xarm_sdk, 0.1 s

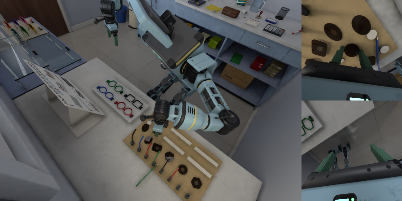R 401 -278 204, 0 0 -100, 0 -100 0, 110. L 440 390 32, -1 0 -100, -69 -72 0, 45. Base. Camera 702 662 793, -35 -49 -80, -85 52 6
right.set_servo_cartesian([401.2, -278.2, 204.1, -180.0, 0.0, 0.0])
right.set_gripper_position(850)
left.set_servo_cartesian([439.9, 389.9, 32.2, 179.8, 0.3, -43.6])
left.set_gripper_position(350)
base.move(0.0, 0.0, 0.0)

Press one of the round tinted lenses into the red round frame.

right.set_servo_cartesian([401.3, -278.3, 203.9, -180.0, 0.0, 0.0])
left.set_servo_cartesian([439.9, 389.9, 41.2, 179.8, 0.3, -43.5])
left.set_gripper_position(311)
